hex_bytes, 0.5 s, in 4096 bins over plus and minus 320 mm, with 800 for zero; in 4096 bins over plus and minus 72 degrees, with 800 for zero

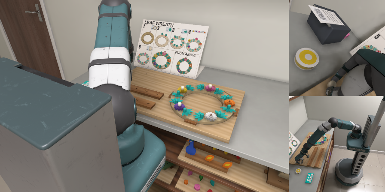R -125 559 1063, -8 100 0, 7 0 100, 4, tips 15 33 124, 16 59 126, 6 44 70. Base. Camera 595, -2 56 83, 100 3 0

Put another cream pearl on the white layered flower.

8087FF7A8800800800FED8008008008008008008008017E2800800800
